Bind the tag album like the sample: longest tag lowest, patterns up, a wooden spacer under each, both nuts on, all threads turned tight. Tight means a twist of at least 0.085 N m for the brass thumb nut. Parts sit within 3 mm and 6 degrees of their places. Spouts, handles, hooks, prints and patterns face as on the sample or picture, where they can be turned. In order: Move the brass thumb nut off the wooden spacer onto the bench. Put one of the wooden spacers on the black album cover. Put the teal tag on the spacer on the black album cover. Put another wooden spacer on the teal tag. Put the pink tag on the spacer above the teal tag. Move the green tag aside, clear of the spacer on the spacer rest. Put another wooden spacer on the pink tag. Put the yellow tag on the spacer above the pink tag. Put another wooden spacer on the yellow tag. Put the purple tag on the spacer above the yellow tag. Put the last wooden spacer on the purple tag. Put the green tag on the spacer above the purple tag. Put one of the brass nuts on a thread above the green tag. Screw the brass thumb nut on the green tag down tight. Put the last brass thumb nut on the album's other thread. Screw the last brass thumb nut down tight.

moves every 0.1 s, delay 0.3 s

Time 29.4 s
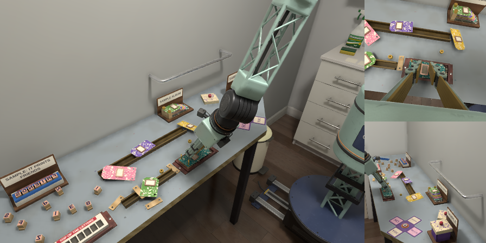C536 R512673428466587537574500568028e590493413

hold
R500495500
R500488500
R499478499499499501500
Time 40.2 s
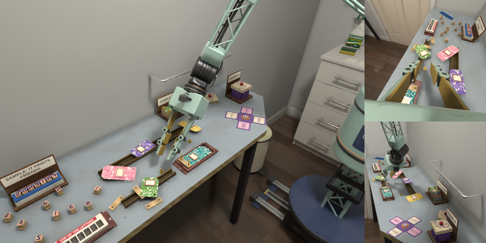C536 R482663415461571441417501556038e576505463

R460504491499482506500
R462504490502483506500
R464504490504484506500
R466503491506486506500
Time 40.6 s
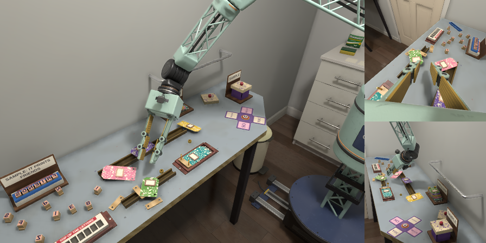C536 R465664411475567430405499532038e567526465

R467505492508487506500
R473505493507490506500
R478507494506493505500
R487507496504497504500
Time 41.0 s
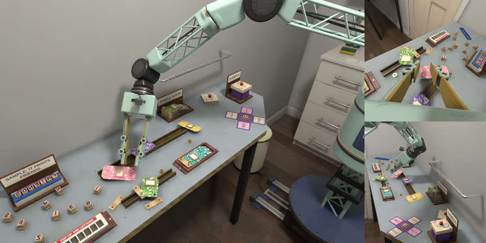C536 R450666408489572431401492507038e560547462

R493506497
hold
R499501500499501501500
hold
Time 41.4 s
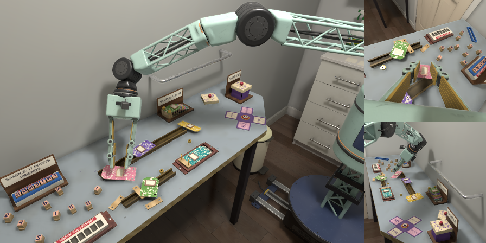C536 R443668407493577437401488496038e558558458

hold
R500502500
R500505500
R500509500
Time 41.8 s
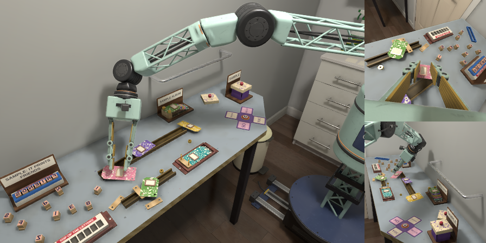C536 R443669406492577436401487497038e558558458

R501511500
R501510500
R500507500
hold
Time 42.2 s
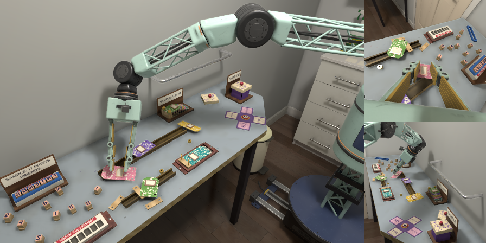C536 R443670406492577436401487497038e558559458

hold
hold
R500500500500500500489
hold
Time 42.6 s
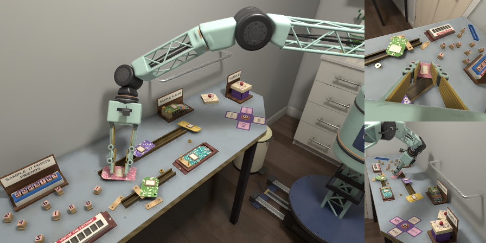C536 R443673406492577436401487497038e558561459

hold
hold
R500500500500500500497
hold
hold
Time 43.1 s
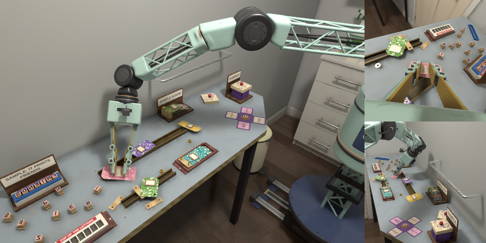C536 R443673406492577436401487497028e558561458

R500500500500500500508
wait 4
R500495500
R500490500
R502482501500502499500
R504479501500504498500
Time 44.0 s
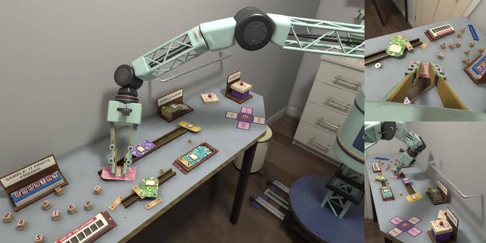C536 R443673406492576436401487497028e558561459

R509483502500509495500
R513492504500514492500
R515497504500517491500
R515497505501517492500
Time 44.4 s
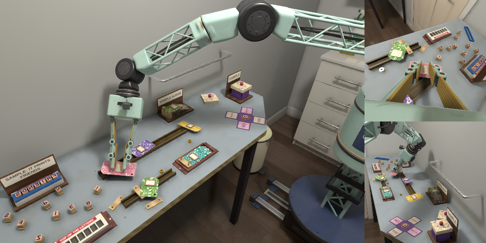C536 R444665407489576436401490504028e560549459

R516497504502517492500
R516498504502517492500
R516497504502517492500
R516498504502517492500
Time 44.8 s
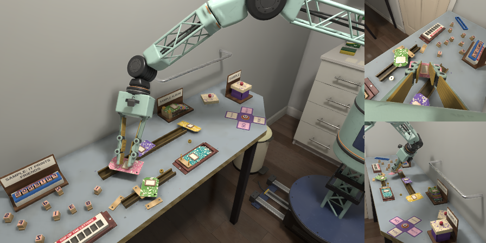C536 R451665409481577439405501530028e564533458

R517498504502518492500
R517498505502518493500
R518498504502518493500
R518498504502518493500
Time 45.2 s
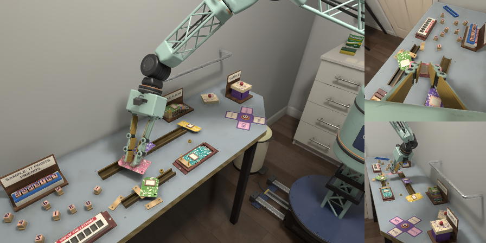C536 R457664410475579445415509551028e568522457

R518498504503518494500
R518498505503518495500
R518498505503519495500
R519498505503519495500
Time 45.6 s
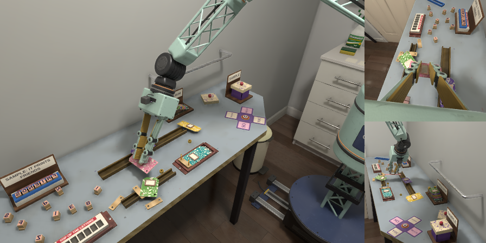C536 R465663412467583455435515575028e575507452

R520498505503519496500
R519498505504519497500
R520498505504519497500
R520499505504518497500
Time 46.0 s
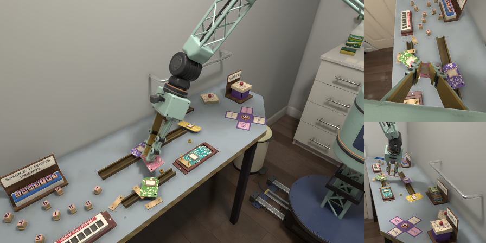C536 R472662414461585466456516589028e579500449

R521499505504518498500
R520499505506517500500
R521500505508515502500
R522501505509514502500
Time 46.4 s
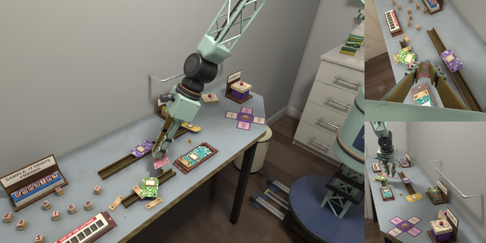C536 R480661417456588480483513598028e585492442

R523501506508515503500
R522500506506517503500
R522502506505518503500
R521501506504519503500
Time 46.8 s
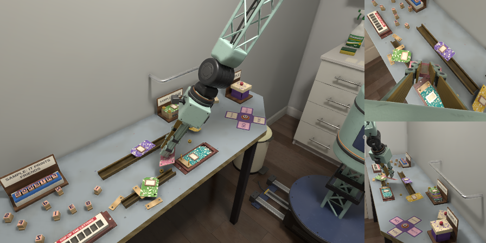C536 R488659419451587501507504600028e591485431

R520499506505518504500
R519499505505518505500
R519499505506518505500
R519499505506517506500
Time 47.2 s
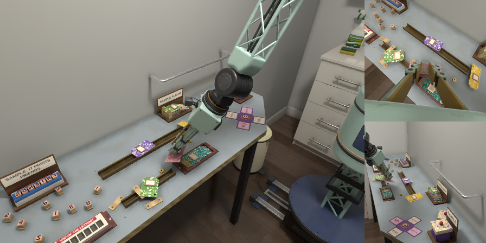C536 R496659421449585516530501595028e594484424

R519499505506517507500
R519499505506517508500
R518499504506517508500
R517499504506515508500
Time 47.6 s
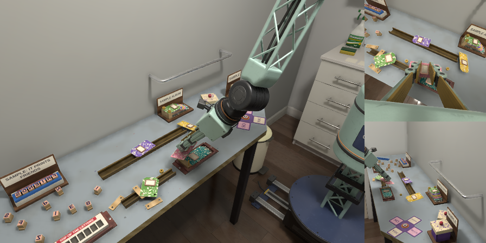C536 R505658424448579533552498585028e596484414

R513499503506512507500
R508501501505508505500
R504509500
R500516500501502501500
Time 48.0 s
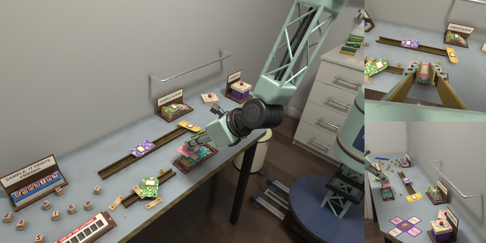C536 R513657426449569551571500571028e598489401

R499515499
R499511499
hold
R500501500
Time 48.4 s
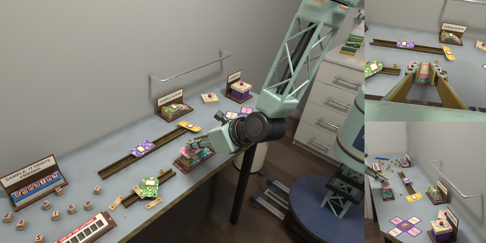C536 R514662426450566556574500567028e595495397

hold
R500500500
hold
R500501500
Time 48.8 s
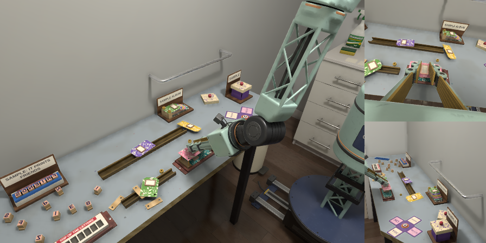C536 R514663426449566555574500567028e594496397

R501502500
R501503501
R501504501
R500507500
R500510500
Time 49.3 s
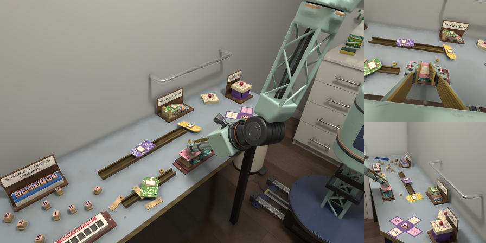C536 R514664426449566555574500567028e594497397

R500510500
R500507500
R500503500
hold
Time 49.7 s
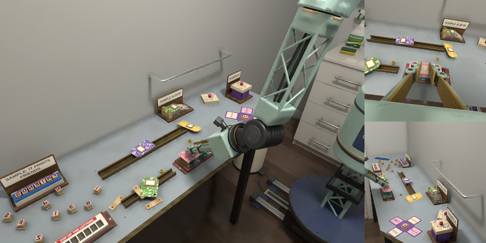C536 R514667426450566555574500567028e593499396

hold
R500501500
R500503500
R500507500
R500509500
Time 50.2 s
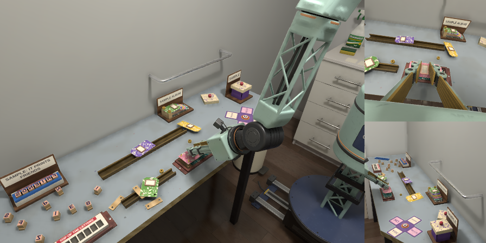C536 R514668426449566555574500567028e592500396

R500508500
R500505500500500500510
R500502500500500500506
hold
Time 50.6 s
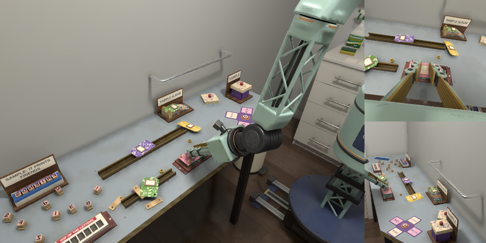C536 R514671426449566555574500567028e591503395

hold
hold
hold
R501494500
